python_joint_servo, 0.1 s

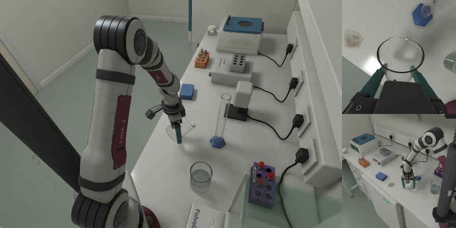R joints -45 33 114 -14 35 48, 269 258 60, 5 -1 -100, -14 -99 0, 69. Camera 89 -174 658, 25 65 -72, 90 -42 -7
arm.servo_j([-0.789, 0.584, 1.996, -0.236, 0.618, 0.842])
arm.gripper.move(0.069)

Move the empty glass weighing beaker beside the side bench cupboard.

arm.servo_j([-0.841, 0.558, 2.061, -0.394, 0.551, 1.173])
arm.gripper.move(0.059)
